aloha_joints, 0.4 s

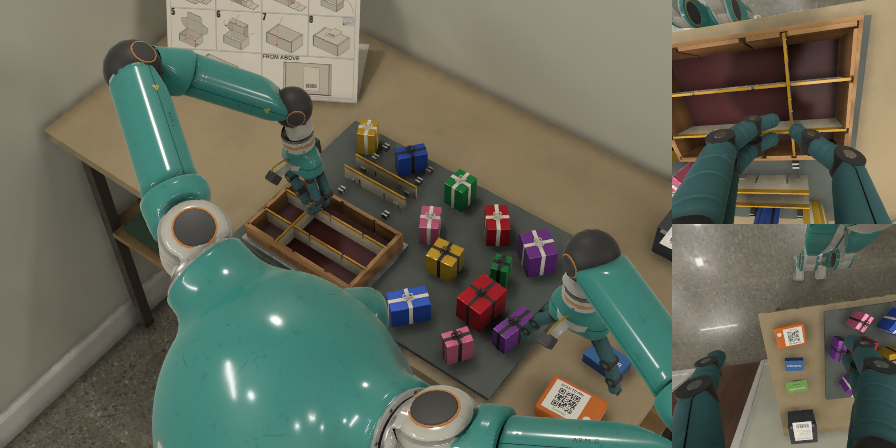R joints 91 88 -60 133 113 -93 -22, 300 -251 280, 0 0 -100, 0 100 0, 126, tips 0 -75 146, 12 74 147, -12 74 147. L joints 100 90 -119 112 -78 53 119, 368 379 81, -2 -9 -100, 6 99 -9, 11, tips 0 15 145, 12 -13 146, -12 -13 146. Torso joints 487. Base. Camera -485 -653 1620, 42 48 -77, 70 -72 -6
[1.753, 1.566, -2.082, 1.962, -1.366, 0.924, 2.077, 0.08, 0.000, 0.015, 0.145, 0.012, -0.013, 0.146, -0.012, -0.013, 0.146, 1.584, 1.543, -1.048, 2.327, 1.972, -1.624, -0.389, 1.00, 0.000, -0.075, 0.146, 0.012, 0.074, 0.147, -0.012, 0.074, 0.147, 0.487, 0.000, 0.000, 0.000]

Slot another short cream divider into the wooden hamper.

[1.730, 1.390, -2.020, 1.762, -1.281, 0.979, 1.413, 0.12, 0.000, 0.017, 0.145, 0.012, -0.016, 0.146, -0.012, -0.015, 0.146, 1.581, 1.541, -1.050, 2.326, 1.970, -1.623, -0.390, 1.00, 0.000, -0.075, 0.146, 0.012, 0.074, 0.147, -0.012, 0.074, 0.147, 0.487, 0.000, 0.000, 0.000]
